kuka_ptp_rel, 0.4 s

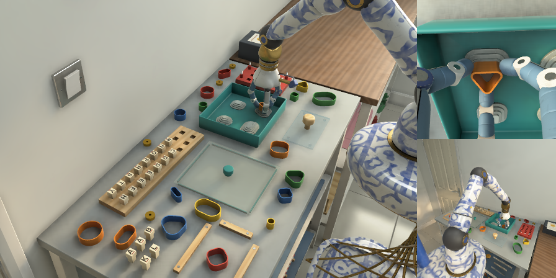R joints -13 40 -23 100 21 44 -79, 536 -33 34, 0 0 -100, 53 85 0, 32, tips 0 -25 147, 22 13 147, -20 11 146. Torso joints 561. Base. Camera 129 1099 864, 37 -68 -64, -87 -49 2

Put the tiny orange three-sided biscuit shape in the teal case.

GRIP(40.6)
SET_thumb({thumb_x 0.0, thumb_y -6.7, thumb_z 1.1})
SET_index({index_x 6.2, index_y 4.7, index_z 1.2})
SET_middle({middle_x -6.1, middle_y 3.7, middle_z 1.1})
